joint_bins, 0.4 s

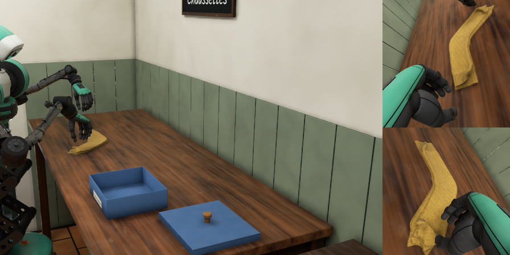R joints 49 33 -47 125 53 -80 6, 413 2 70, 0 1 -100, 49 87 1, 30, tips 15 24 125, 21 69 126, 4 69 126, -13 70 122, -28 72 109. L joints -17 56 47 119 94 -88 -38, 372 402 120, 0 1 -100, -68 73 1, 28, tips 15 -25 124, 21 -68 125, 4 -68 125, -12 -69 121, -28 -71 109. Torso joints 201. Base. Camera 753 -1989 661, 9 96 -27, 100 -9 1

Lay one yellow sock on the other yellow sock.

114 131 119 124 114 144 123 128 128 124 128 128 132 128 128 132 128 128 132 128 128 132 128 128 128 128 128 128 128 128 74 128 128 128 128 128 128 128 128 128 128 128 128 128 128 128 128 128 128 128
